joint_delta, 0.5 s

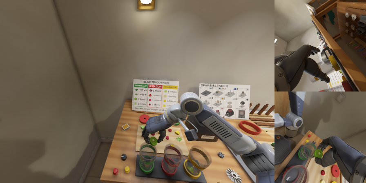R joints 36 76 -62 106 98 -87 -23, 382 -44 210, 0 -1 -100, -2 100 -1, 29, tips 15 25 125, 23 69 125, 6 69 126, -10 41 61, -21 40 55. L joints -51 22 -53 83 -61 -69 -4, 280 -256 66, 98 1 -18, -1 100 0, 96, tips 15 12 123, 21 -106 124, 4 -106 125, -13 -107 122, -27 -102 104. Torso joints 608. Base. Camera 123 7 614, 86 8 -50, 9 -100 0

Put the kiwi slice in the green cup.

R506468441577409565626485t500506499i500497499m500498500r500500500l500500500 L500500500501501500499500t500500500i500500500m500500500r500500500l499497498 B500500500
